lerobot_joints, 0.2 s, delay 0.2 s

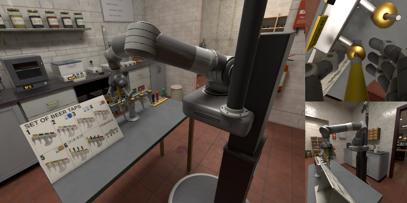R joints -75 68 -80 100 42 92 97, 568 230 1024, 1 -1 -100, -82 -57 0, 46, tips 0 -36 176, 30 33 178, 0 34 178, -30 33 178. Torso joints 848. Base. Camera -190 668 1392, 66 -62 -42, -70 -71 -6
{"j1.pos": -74.5, "j2.pos": 67.9, "j3.pos": -80.2, "j4.pos": 100.0, "j5.pos": 41.9, "j6.pos": 91.6, "j7.pos": 96.8, "grip.pos": 30, "thumb_x.pos": 0.0, "thumb_y.pos": -35.5, "thumb_z.pos": 175.6, "index_x.pos": 30.3, "index_y.pos": 32.8, "index_z.pos": 178.0, "middle_x.pos": 0.0, "middle_y.pos": 33.9, "middle_z.pos": 178.0, "ring_x.pos": -30.3, "ring_y.pos": 33.1, "ring_z.pos": 177.8, "t1.pos": 847.8, "forward.pos": 0.0, "left.pos": 0.0, "turn_left.pos": 0.0}

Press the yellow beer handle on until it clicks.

{"j1.pos": -74.8, "j2.pos": 65.7, "j3.pos": -81.1, "j4.pos": 100.1, "j5.pos": 39.2, "j6.pos": 92.8, "j7.pos": 96.6, "grip.pos": 27, "thumb_x.pos": 0.0, "thumb_y.pos": -31.5, "thumb_z.pos": 175.6, "index_x.pos": 30.3, "index_y.pos": 30.8, "index_z.pos": 178.0, "middle_x.pos": 0.0, "middle_y.pos": 31.9, "middle_z.pos": 178.0, "ring_x.pos": -30.3, "ring_y.pos": 31.1, "ring_z.pos": 177.8, "t1.pos": 846.4, "forward.pos": -0.1, "left.pos": 0.0, "turn_left.pos": 0.0}
